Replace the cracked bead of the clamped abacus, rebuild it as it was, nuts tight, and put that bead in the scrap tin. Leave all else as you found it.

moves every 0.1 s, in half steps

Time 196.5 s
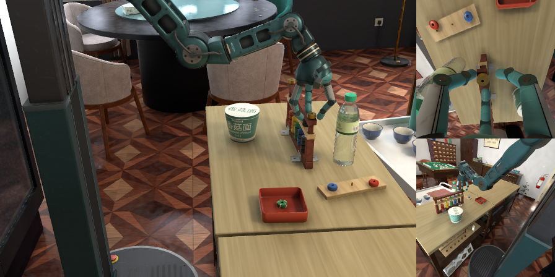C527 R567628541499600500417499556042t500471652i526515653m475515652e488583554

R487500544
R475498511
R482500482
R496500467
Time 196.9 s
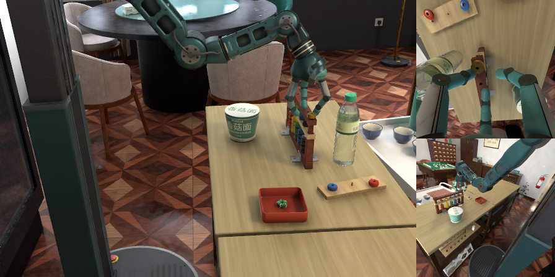C527 R565627546500600500417500556043t500470652i526515653m475515652e486585556

R493502462
R479502468
R465500479
R462498490t500505499
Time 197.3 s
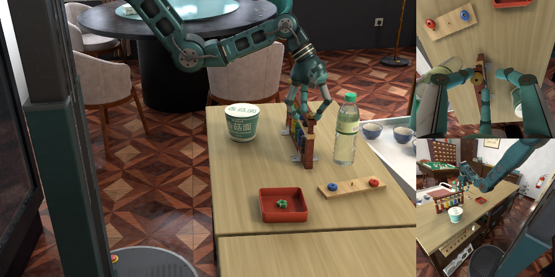C527 R562628540500600500417500556046t500466653i526515653m475515652e484587553

R467500487t500507499
R486500480t500507499
R530502490t500502500
R568502514t500498500
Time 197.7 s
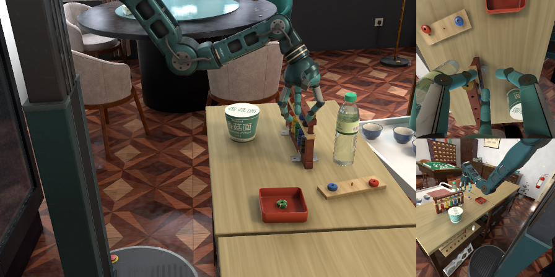C527 R560628537500600500417500556041t500473652i526515653m475515652e482587552

R557500545
R520500562
R487498544
R475498511
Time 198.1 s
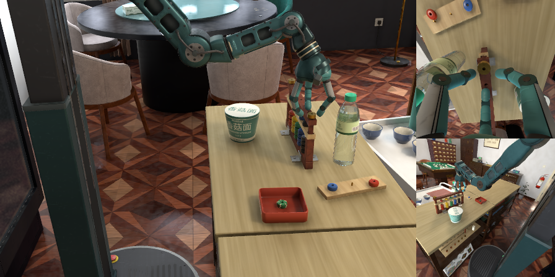C527 R567628547499600500417500556042t500470652i526515653m475515652e488584556

R482498482
R496500467
R493502462
R479502462
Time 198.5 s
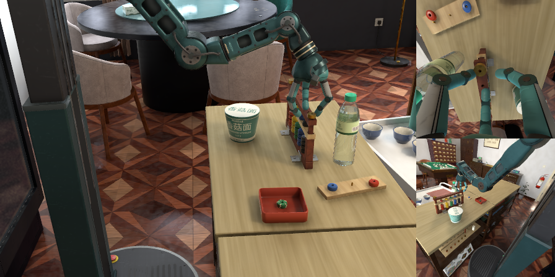C527 R566627544501600501416500555043t500470652i526515653m475515652e486585555

R463502466
R458500480
R465498485t500507499
R484498482t500505499
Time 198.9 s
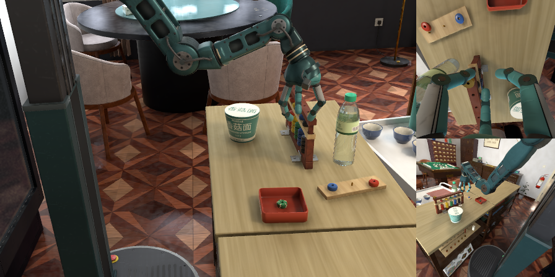C527 R558627538500600500417500556043t500470653i526515653m475515652e481588553

R531502494500500500500t500501500
R569502515t500499500
R558500544
R521500561
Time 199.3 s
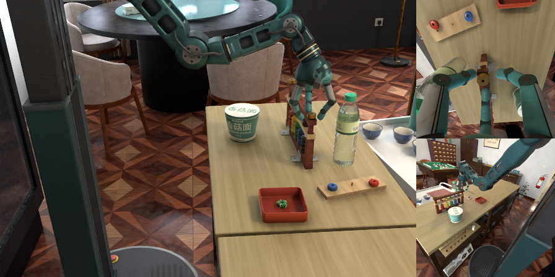C527 R567628541500600500417500556042t500470653i526515653m475515652e488584554

R487500544
R475498511
R482498482
R496500467
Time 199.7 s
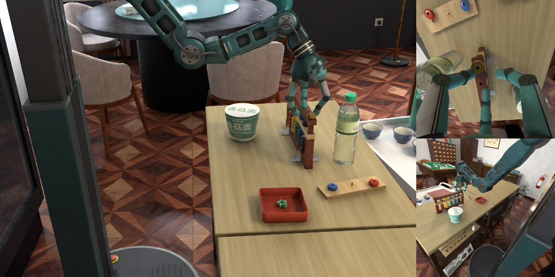C527 R565627546501600500417501556043t500469653i526515653m475515652e486585556

R493502462
R479502465
R465500476t500503499
R460500489
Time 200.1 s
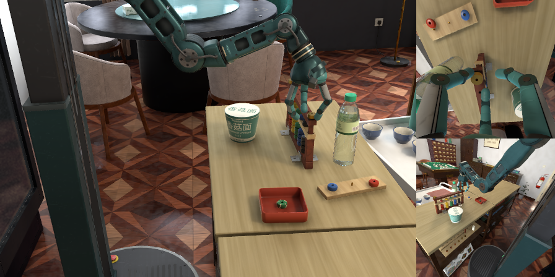C527 R563628540500600500417500556045t500466654i526515653m475515652e483587553

R467500487t500506498
R486500480t500506499
R531502491t500501500
R568504508500498500500
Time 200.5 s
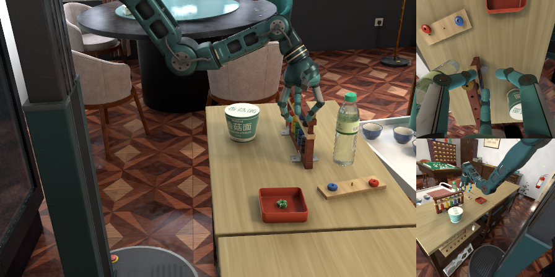C527 R560628537500600500417500556041t500472652i526515653m475515652e482588552

R558502513500484500500t500498500
R524500507500474500500
R501498501499478499500
R496498501
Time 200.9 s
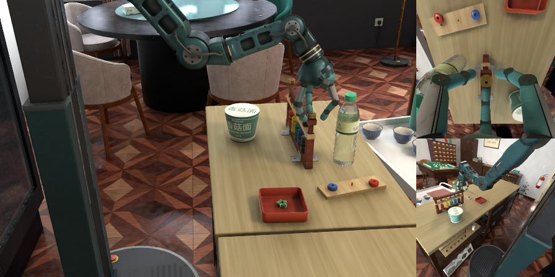C527 R568628539500600500410500545042t500470652i526515653m475514652e488584552

hold
hold
Rt500502501i497498500m501499501
Rt500508501i492496500m506496501
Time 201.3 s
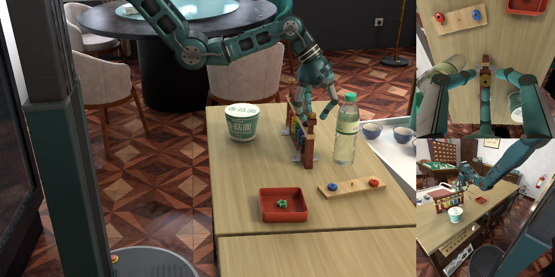C527 R568628539500600500410500544042t500471652i525515653m475514652e487584552

Rt500512500i489494500m510494500
Rt500513500i489494500m511494500
Rt500505498i494497497m506497497
Rt500511494i486492492m514492492
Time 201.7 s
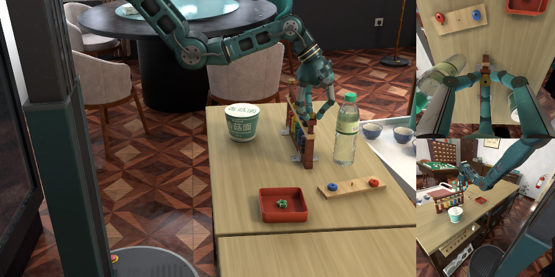C527 R568628539500600500410501544020t500482653i516509653m484509653e487584552

Rt500520488i476486483m524486483
Rt500524486i472484479m529483479
R500498500500504500500m528484480
R500498500500530500500
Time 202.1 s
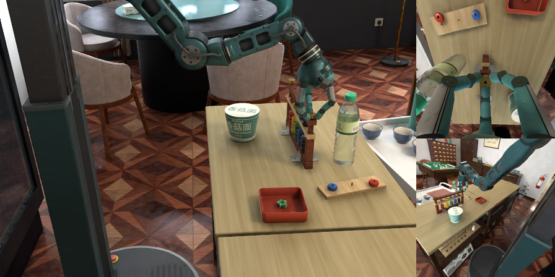C527 R568628539500600500411500545017t500483651i514508651m485508651e487584552

R500498500500556500500
R500498500500570500500
R500496500500572500500
R500496500500574500500
